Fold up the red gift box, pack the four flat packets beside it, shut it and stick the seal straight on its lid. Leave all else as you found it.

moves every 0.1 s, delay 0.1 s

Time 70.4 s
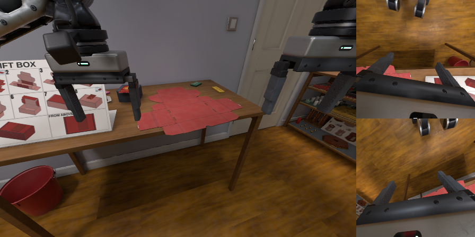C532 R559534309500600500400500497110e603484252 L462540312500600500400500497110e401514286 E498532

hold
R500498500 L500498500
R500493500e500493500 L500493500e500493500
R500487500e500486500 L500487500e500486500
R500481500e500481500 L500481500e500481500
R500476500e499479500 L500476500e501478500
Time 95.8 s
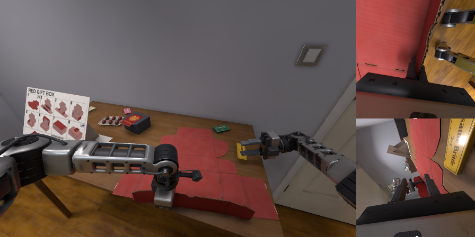C532 R566603351402521506521598496045e596567284 L492622306500600500485500401003e421555297 E498532

L501501500
hold
hold
L500496500499500496500
L499492501499500492500
L498491501499500490500
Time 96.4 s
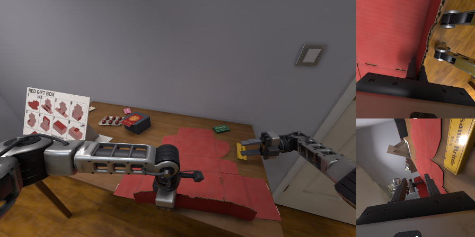C532 R566603352402521505521598496045e596567285 L492621306502600500484500401003e421555297 E498532

R497501500 L498491500498500490500
R485504501 L498490500498500490500
R471507502 L498491500498500491500
R464508502500499500500 L499495500499500494500
R464508501 L500498500
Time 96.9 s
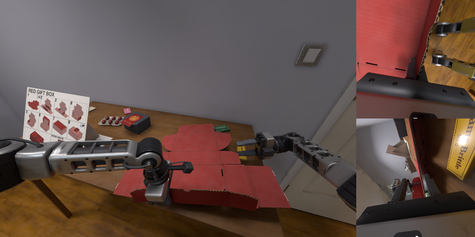C532 R559604352402521505521598496045e596569283 L491616307519598497484500401003e411555293 E498532

R464508502
R467507502500500500460
R479504501500500500460
R493502500500500500470
hold
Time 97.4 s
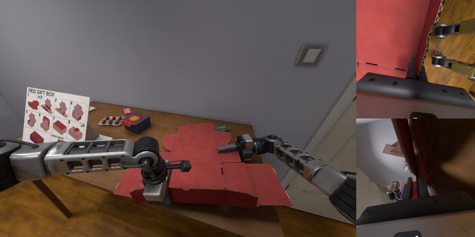C532 R542608353402521504521598497002e594573282 L491616306521598497484500401003e410555292 E498532

R500499500501500500500
R499497500505499499500
R499494500511498498500
R498491499517497498500
R497489498521496497500
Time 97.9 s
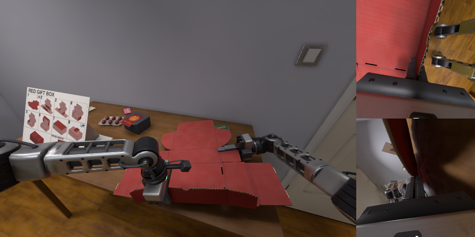C532 R542607353403522504523597505003e595573282 L491616306521598497484500401003e409555292 E498532

R497488497524495496500
R497489496525494497500
R498492495525494497500 L501500500
R498494493524495498500 L501501500500500500500
R499497492525495500500 L502503500500500502500
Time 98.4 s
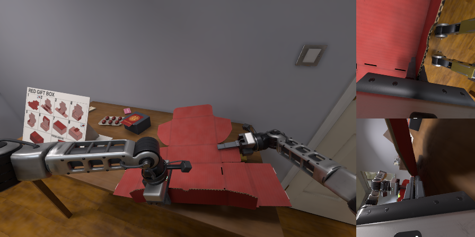C532 R540601351404526506526585545003e600572278 L491616306520598497484500401003e410555293 E498532

R500501491525495501500 L502504500500500503500
R501503491525496501500 L502504500501500504500
R501505490525496501500 L501503500501500504500
R502508489525496502500 L502505500501500505500
R503511489524497503500 L502506501501500506500
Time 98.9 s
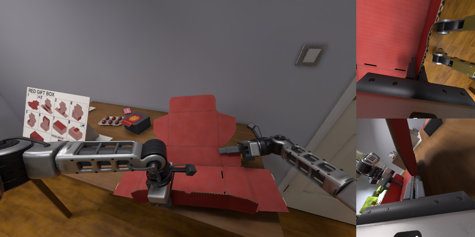C532 R541601346403522509521557580003e603576271 L492618306513599498484500401003e414555295 E498532

R503513489522498504500 L501506500501500506500
R502513489520498504500 L501505500501500505500
R501511491517499503500 L501505500501500504500
R501508494513500502500 L501504500501500503500
R500504496507500501500
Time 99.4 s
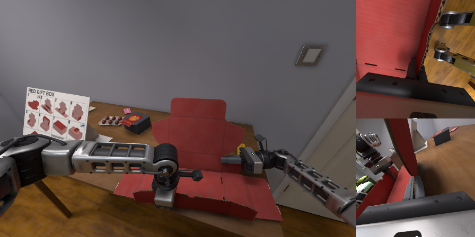C532 R542607341402512513516524596003e602582264 L492621306501600500484500401003e421555297 E498532

hold
hold
hold
R500501500501500501500 L500500500500500500532
hold
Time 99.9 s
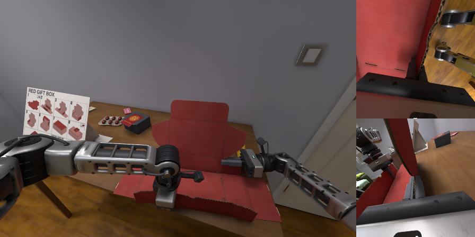C532 R542608340402511514516518597003e602583263 L492622306500600500484500401003e422555297 E498532

hold
hold
L488500501499499500500
L466498503
R499501500 L450496505500498500500
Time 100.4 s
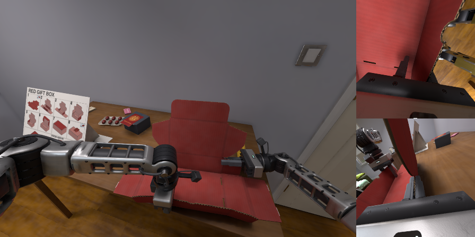C532 R542608340401510514515518597003e602583263 L489622307500600500485500401035e420555297 E498532

L446496506500498500500e455487480
Re502498501 L445497506500496500500
L444498507500493500500
L457499494499488499465
L485500471498482496500
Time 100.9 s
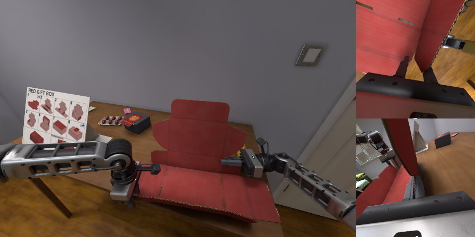C532 R542608340401510514515518597003e603582263 L459620310501600500494500400034e396549285 E498532

L512500464498479495500
L530500476498480496500
L530500498498481496500
L516500519498482497500
L506500534498480499500
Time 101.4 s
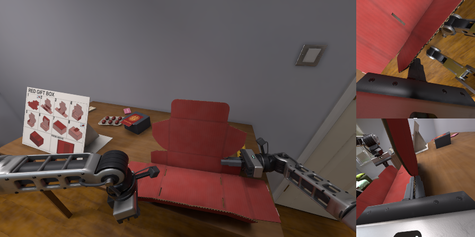C532 R542608340401510514515518597003e602582263 L467620300509600499529496405000e393553282 E498532

L505501540497477502500
L512501538496474504500e527499521
L520500533496473504500
L528500525497473504500
L534500515497473504500
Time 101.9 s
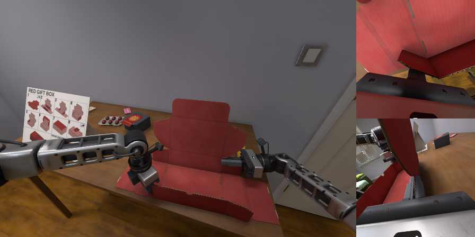C532 R543608341402510516517517597003e603582263 L473620319505600495569493428000e405553290 E498532

L542500505498472503500
L547501494498472503500
L547502481498474503500
L544502470498476503500
L533501473498483503500
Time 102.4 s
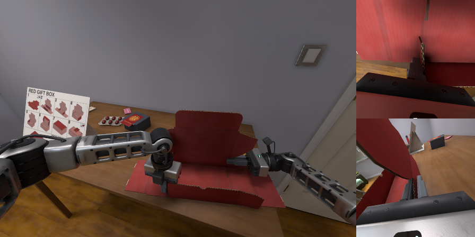C532 R546608341402511516518514597006e604581263 L490620316501600492596497472000e420556297 E498532

L509501486498492504500
L495501506501498497500
L484501529504499488500
L475500542504499480500
L471500544502499475500
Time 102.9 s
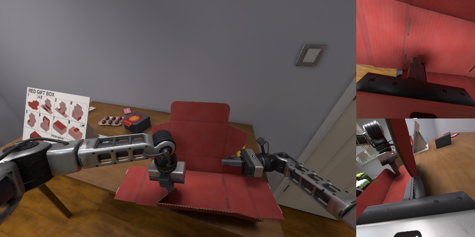C532 R542608340401510513515517597003e603582264 L491620318510599494598489484000e421558296 E498532

L466499540500500474500
L461499534498500475500
L458499531497500476500
L458499530497500477500
L467499529497500479500
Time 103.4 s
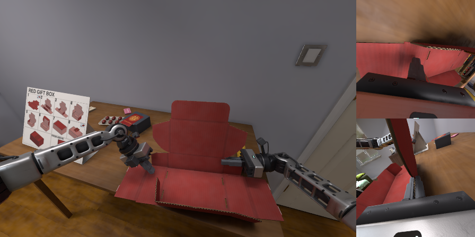C532 R542608340401510514515518597003e603582264 L471619338554584491583445487000e402563285 E498532

L483499528498500483500
L495499528498501486500
L501499527498501488500
L514501521499500493500
L526503513
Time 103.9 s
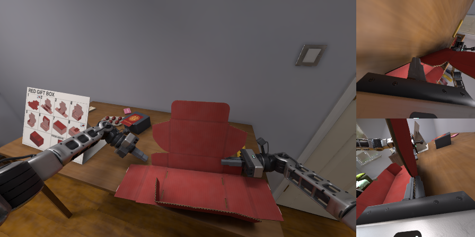C532 R542608340401510514515518597003e603582264 L465619353576564487563423490000e412567289 E498532

L522503500504499502500
L512503486507499503500
L505503477509499503500
L505502476513499506500
L504501476517498509500
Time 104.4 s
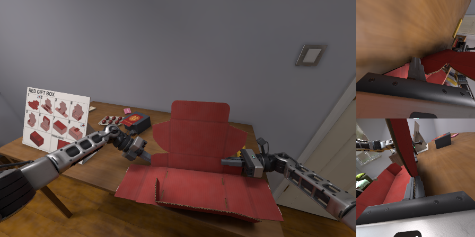C532 R542608340401510513515518597003e603582264 L474620348573568496566427482000e409569286 E498532

L507502474517498512500
L513502474516496516500
L519501476515494520500
L525500479511492523500
L530499487509490524500
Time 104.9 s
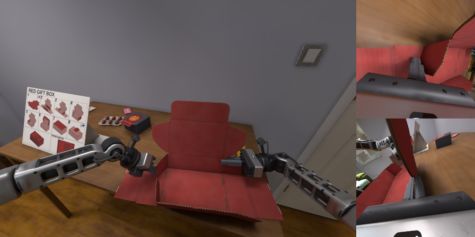C532 R542608340401510513515517597003e602582264 L480621335550584523585458469000e395565278 E498532

L534499498509490522500
L536499508509490519500
L535499519509491517500
L529499522507493514500
L515499514
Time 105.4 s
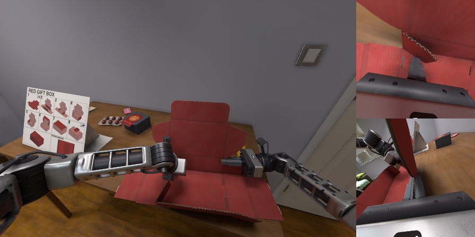C532 R542608340401510513515518597003e602582264 L496620336515590542598493481000e419565293 E498532

L500498501
L486494487
L478487480501500500500
L476479482502500500500
L477473486503500500500
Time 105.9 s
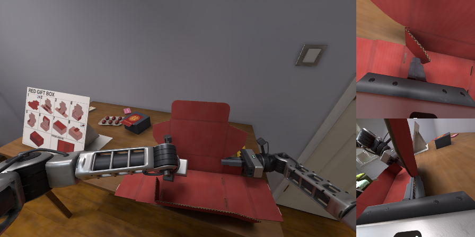C532 R542608340401510514515518597003e603582264 L494616334508589546599500483000e420564294 E498532

L478472487504499499500
L480471488505499499540
L484468491506500499540
L490471495505500500540
L495485498503500500520
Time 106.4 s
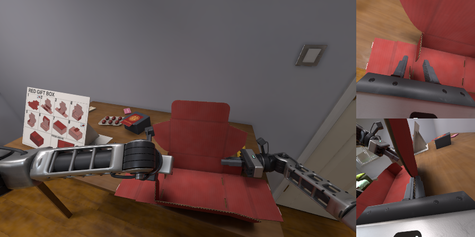C532 R542608340401510514515518597003e603582264 L483600328509584554599500484055e407558290 E498532

L499496500
hold
R500502500
hold
hold
L501510500502500500500
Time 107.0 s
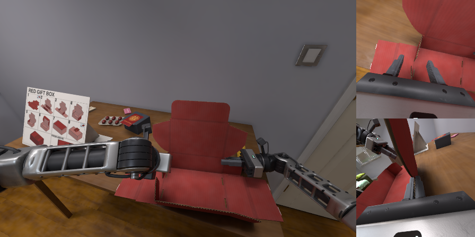C532 R542608340401510514515518597003e603582264 L483597327509583555599500484060e406556290 E498532

L501520499504500500500
R500502499503500499500 L501525498504500499500e500510496
R499501497506500498500 L501525499504500499500e500511495
R499501496507500498500 L501524499505500499500
R499501496507500498500 L502524499503500499470
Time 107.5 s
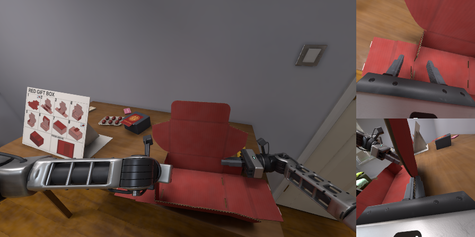C532 R542608339401510514515514598003e603583263 L483607327510579560599500484060e406561288 E498532

R499501496507500498500 L502521502496499501500
R499501497507500498500 L503517505489500502469
R500501498 L504514505484500502500
L504513503483500502480
L503508502489500502500
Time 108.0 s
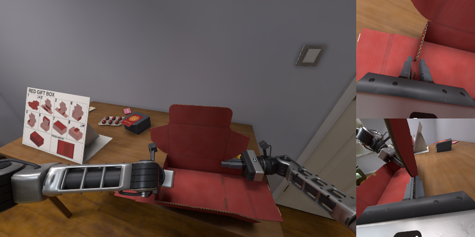C532 R542608338402510515516503599003e604583260 L485618328508586551599500485020e409564289 E498532

R500502500501499499528 L500506500495500501500
L499507500495500501500
L500510500492500501500
L500512501491500501500
L499513501491500501500
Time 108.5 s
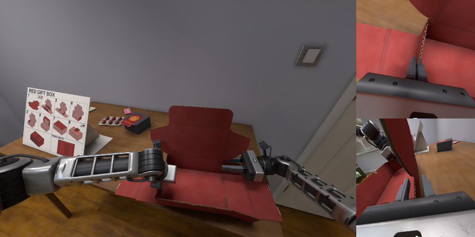C532 R542608338402510515515502599031e604583261 L486619329506592540599500484003e412564291 E498532

hold
hold
L499510500
hold
hold
hold
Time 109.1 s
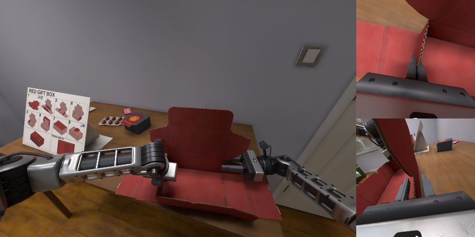C532 R542608338402510515515502599031e604583261 L486620329506594533599500484003e413564292 E498532

hold
R500501502
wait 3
L500509501498500500508
L500510502
L500510503497500500500
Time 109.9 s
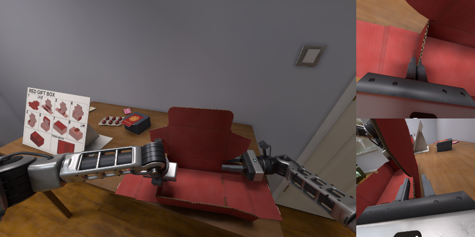C532 R542608338402511515515502599031e604583261 L486620329505594533599500484003e414564292 E498532

L501507502497500500500
L500506503497500500500
L500506503498500500500
L500505502499500500500
hold
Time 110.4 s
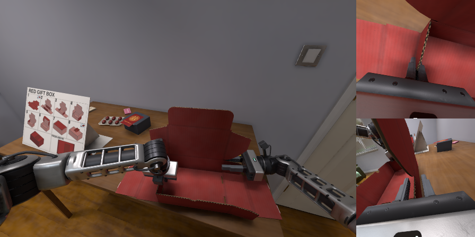C532 R542608338402511515515502599031e604583261 L486622330505596528599500485003e415564292 E498532

hold
R523498497 L500505501500500500490
R545495494
R556495493
R552497494499500498470
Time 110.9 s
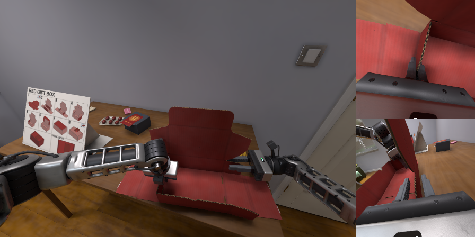C532 R551607337402511515515502599031e607581259 L486623330504596528599500485003e415564292 E498532

R535505502499500490500
R516514510498500481500
R507519515497500476500
R505520514497500475500
R494521511497500475500
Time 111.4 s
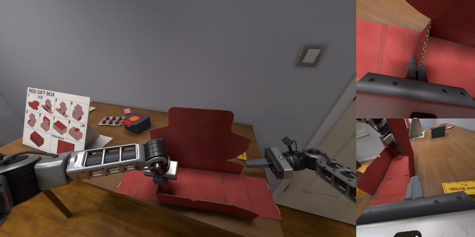C532 R567610338405529515516501599000e611574261 L486623330504596528599500485003e415564292 E498532

R482521505498500476500
R478516492503501480500
R480511479509502484500
R484506472514502484500
R485502471516502481500
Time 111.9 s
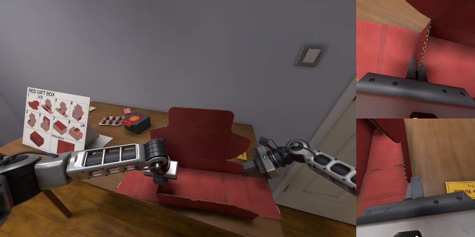C532 R560620337428567518516491598000e615568259 L486623330504596528599500485003e415564292 E498532

R481502475513503480500
R480501482509504481500
R477500487505506480500e496501512
R472500491502508476500e484517527
R469499501501510475500e468532540
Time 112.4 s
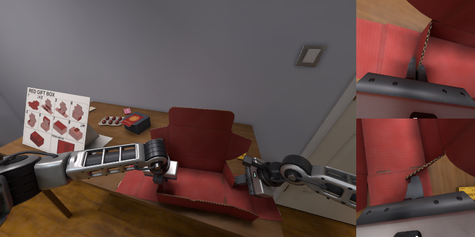C532 R550621325458583537514466593000e621561253 L486622330505596528599500484003e415564292 E498532

R467499512503511476500e454538548
R469500522504510479500e447531550
R474500531503509481500
R482499528502506486500
R491499515
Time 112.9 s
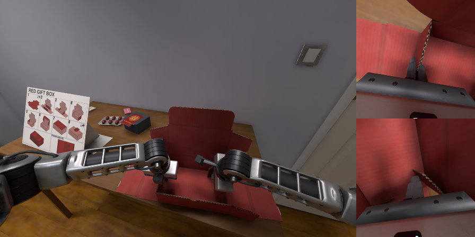C532 R534620332501589545515456588000e598576277 L486622330505596528599500484003e415564292 E498532

R504501494496500501500
R515501473489499507500
R524501461483498510500
R530501460478497512500
R535500463478498511500
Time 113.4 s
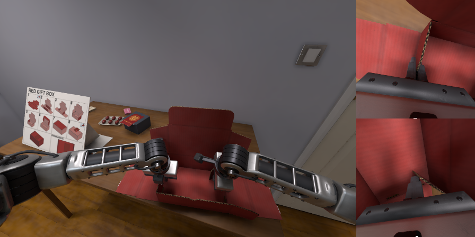C532 R537620326499595532516468593000e601574275 L486622330505596528599500485003e415564292 E498532

R538499466483499508500
R539500468489499506500
R540500469491500505500
R534500466494500504500
R523500460497500504500
